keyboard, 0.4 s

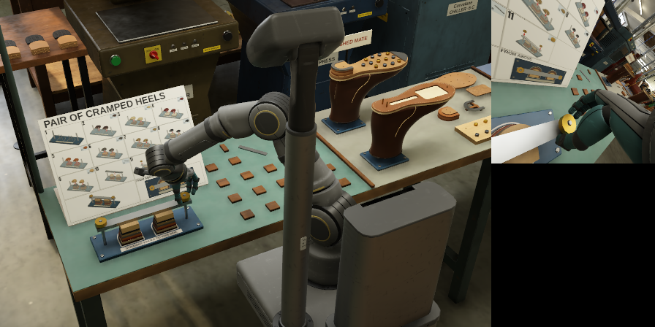R -179 1041 1296, 0 100 0, 46 0 89, 39, tips 12 13 105, 17 65 105, 3 65 105. Base. Camera 1133, -1 59 81, 100 2 0

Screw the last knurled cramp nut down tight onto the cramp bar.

> q43 x1 middle 1 0 0
